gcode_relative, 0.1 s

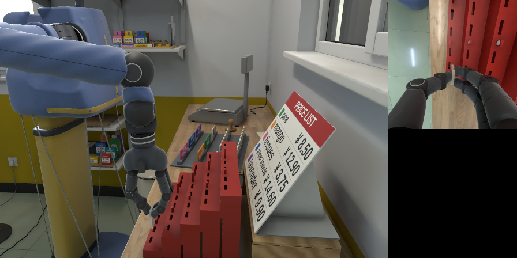R 655 -721 131, 6 1 -100, 99 16 6, 0, tips 0 -10 176, 15 12 177, -15 12 177. Base. Camera 951 -1421 586, -23 92 -30, 97 24 -1

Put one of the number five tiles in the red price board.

G91 G1 X-1.5 Y0.3 Z-8.0
